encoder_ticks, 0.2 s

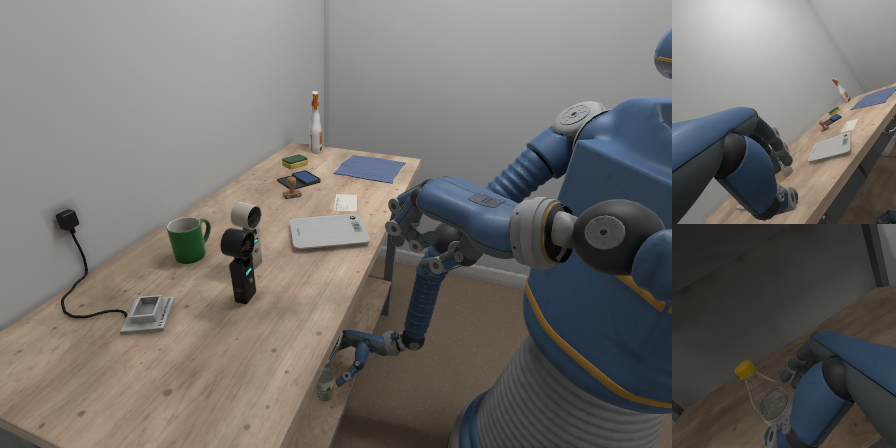R joints 47 3 5 42 6 62 69, 693 -290 362, 75 45 -49, 52 -86 0, 86, tips 27 19 198, 37 130 200, 7 131 199, -22 132 193. L joints 109 63 79 129 74 22 -153, 582 73 1115, 30 -43 -85, -48 70 -53, 40, tips 26 -42 198, 42 -108 199, 11 -108 200, -18 -65 106. Torso joints 220. Camera 798 616 1486, -11 -86 -50, -99 12 1
2588,2077,2100,2529,2113,2757,2831,86,27,19,198,37,130,200,7,131,199,-22,132,193,3284,2760,2944,3520,2893,2301,311,40,26,-42,198,42,-108,199,11,-108,200,-18,-65,106,220

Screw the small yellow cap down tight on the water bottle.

2595,2092,2092,2608,2093,2828,2858,86,27,19,198,37,131,200,7,131,199,-22,132,193,3284,2760,2944,3520,2893,2301,310,40,27,-42,198,42,-108,199,11,-109,199,-18,-64,106,220
